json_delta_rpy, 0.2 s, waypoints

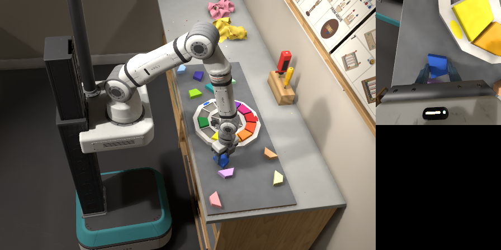R 447 -205 36, 0 -1 -100, 90 44 0, 44. Base. Camera 26 -1119 1311, 18 65 -74, 98 -20 6

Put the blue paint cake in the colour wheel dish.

{"arm": {"position": {"x": 0.1, "y": 1.1, "z": 13.8}, "rotation": {"roll": 0.0, "pitch": 0.0, "yaw": -0.2}, "grip": 0.31}, "base": {"forward": -0.1, "left": 0.0, "turn_left": 0.0}}
